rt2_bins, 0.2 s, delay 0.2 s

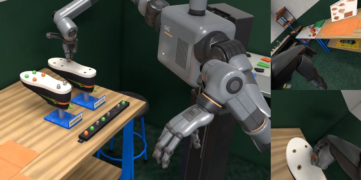R 382 -555 203, 0 0 -100, -43 -90 0, 21, tips 17 28 123, 25 65 124, 6 66 124, -13 40 66. L 413 472 382, 0 0 -100, -100 0 0, 96, tips 17 13 122, 29 -106 123, 6 -107 125, -18 -107 121. Base. Camera 879 1078 978, -42 -77 -49, -89 45 5

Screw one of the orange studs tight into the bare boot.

0 128 129 125 128 128 215 209 128 130 128 128 127 128 128 126 128 128 128 128 128 128 128 128 128 128 0 128 128 128 128 128 128 128 128 128 128 128 128 128 128 128
